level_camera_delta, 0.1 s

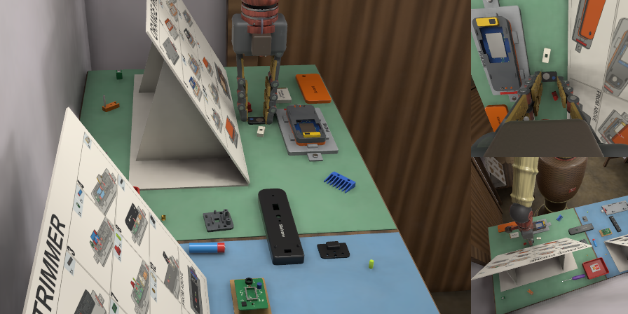R 51 595 1112, 0 100 -1, -100 0 -8, 31. Base. Camera 1418, 1 53 85, 100 -2 0

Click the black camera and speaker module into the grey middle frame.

R501479501500500500490 B500500500
